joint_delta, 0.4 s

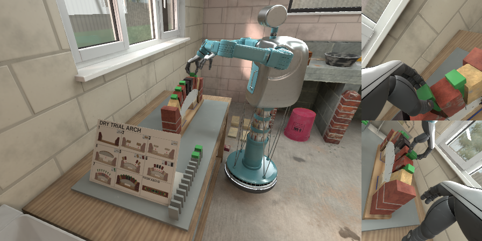R joints 82 81 -80 119 83 -39 -2, 475 -300 294, 22 6 -97, 75 62 21, 88, tips 15 -5 125, 21 99 126, 4 98 125. L joints 105 1 -99 74 66 -74 64, 567 -48 320, 2 13 -99, -98 20 0, 31, tips 15 -24 124, 21 -69 125, 4 -70 125. Torso joints 364. Base. Camera 446 1346 709, 14 -85 -50, -99 -15 -2

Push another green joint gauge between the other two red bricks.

R500499500499500500500499t500500500i500500500m500500500 L486507492508486510508487t500501500i500499500m500499500 B500500500
